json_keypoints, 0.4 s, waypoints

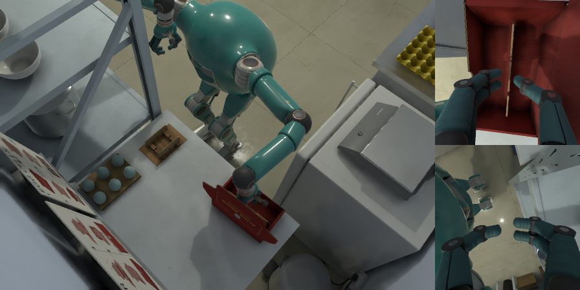R 283 -63 199, 8 0 -100, 97 -25 8, 18, tips 0 -18 130, 12 16 130, -12 17 130. L 442 602 71, -11 15 -98, 98 16 -8, 20, tips 0 19 146, 12 -18 147, -12 -18 147. Base. Camera 843 804 1376, -33 -31 -89, -74 67 4
{"right": {"points": [273.2, -62.1, 318.6, 264.9, -57.9, 197.5, 301.2, -67.2, 200.6], "thumb": [0.0, -18.1, 129.5], "index": [11.5, 16.5, 130.1], "middle": [-11.5, 16.7, 130.3]}, "left": {"points": [454.3, 584.0, 189.3, 461.3, 605.6, 69.8, 422.0, 599.3, 73.0], "thumb": [0.0, 19.0, 145.7], "index": [11.5, -18.4, 147.1], "middle": [-11.5, -17.7, 146.7]}, "base": [0.0, 0.0, 0.000]}

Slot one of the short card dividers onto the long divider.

{"right": {"points": [273.0, -62.1, 318.7, 264.6, -57.9, 197.5, 301.2, -67.2, 200.6], "thumb": [0.0, -17.7, 129.5], "index": [11.5, 16.7, 130.2], "middle": [-11.5, 16.9, 130.3]}, "left": {"points": [440.4, 515.2, 239.2, 451.0, 534.1, 119.3, 409.3, 532.7, 122.8], "thumb": [0.0, 19.8, 145.7], "index": [11.5, -19.4, 147.1], "middle": [-11.5, -18.7, 146.7]}, "base": [-0.1, 0.1, 0.000]}
